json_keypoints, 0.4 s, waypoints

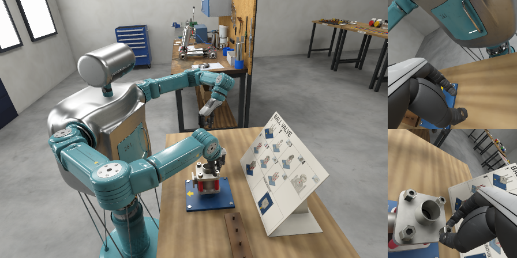R 518 -44 151, 0 -1 -100, 27 96 0, 4, tips 15 33 124, 16 60 125, 7 45 63. L 413 206 188, 0 0 -100, 50 87 0, 15, tips 15 -26 124, 15 -68 126, 6 -44 74. Base. Camera 675 -712 740, -29 81 -51, 95 31 -5
{"right": {"points": [517.7, -43.3, 271.1, 514.6, -55.6, 151.1, 521.3, -32.2, 151.0], "thumb": [15.2, 33.2, 124.2], "index": [15.5, 60.4, 125.2], "middle": [6.6, 44.8, 62.8]}, "left": {"points": [413.5, 205.9, 308.2, 422.3, 220.9, 188.1, 404.7, 190.2, 188.2], "thumb": [15.3, -25.6, 124.1], "index": [15.0, -68.2, 125.8], "middle": [6.4, -43.6, 74.4]}, "base": [0.0, 0.0, 0.000]}

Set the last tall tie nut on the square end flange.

{"right": {"points": [517.5, -43.8, 270.3, 512.3, -56.5, 150.3, 523.6, -30.8, 150.4], "thumb": [15.7, 30.1, 124.1], "index": [15.4, 63.2, 125.1], "middle": [6.5, 44.3, 63.5]}, "left": {"points": [413.6, 205.9, 308.2, 422.4, 220.9, 188.2, 404.9, 190.4, 188.3], "thumb": [15.9, -26.2, 123.9], "index": [14.9, -67.9, 125.8], "middle": [6.5, -43.1, 74.2]}, "base": [0.0, -0.1, 0.000]}
